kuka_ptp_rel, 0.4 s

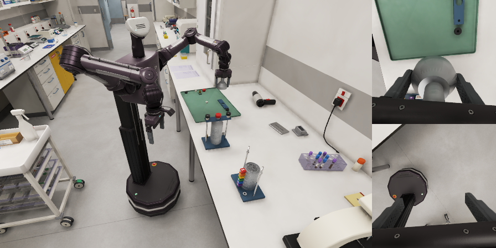R joints 14 133 -9 131 -66 37 129, 324 -375 315, 0 0 -100, 0 -100 0, 110. L joints 129 45 -130 88 -81 27 -122, 525 323 283, 0 0 -100, 93 38 0, 75. Torso joints 861. Base. Camera 688 -1016 901, -26 76 -59, 95 31 -1

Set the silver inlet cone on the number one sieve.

R: PTP_REL {A1 0.59, A2 0.10, A3 0.26, A4 0.70, A5 -0.16, A6 0.15, A7 0.56}
L: PTP_REL {A1 0.33, A2 0.70, A3 -0.12, A4 0.47, A5 -0.05, A6 -0.19, A7 -0.21}
L: GRIP(67.6)
SET_base({forward 61.8, left -84.8, turn_left -7.78})
